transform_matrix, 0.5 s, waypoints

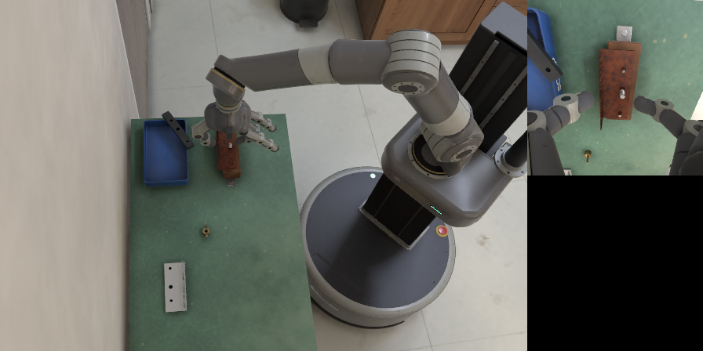R 394 -424 918, 0 0 -100, -74 68 0, 51, tips 0 -40 168, 30 122 158, 0 35 165, -30 123 158. Base. Camera 962 74 2207, -39 -25 -89, -67 74 8
matrix: -0.675 -0.738 -0.001 0.394 -0.738 0.675 0.003 -0.424 -0.002 0.002 -1.000 0.918; gripper: 0.051; thumb: 0.000 -0.040 0.168; index: 0.030 0.122 0.158; middle: 0.000 0.035 0.165; ring: -0.030 0.123 0.158
base: 0.000 0.000 0.000

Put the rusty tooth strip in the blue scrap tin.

matrix: -0.671 -0.741 0.001 0.393 -0.741 0.671 0.001 -0.424 -0.002 0.000 -1.000 0.887; gripper: 0.056; thumb: 0.000 -0.041 0.164; index: 0.030 0.124 0.157; middle: 0.000 0.039 0.166; ring: -0.030 0.125 0.157
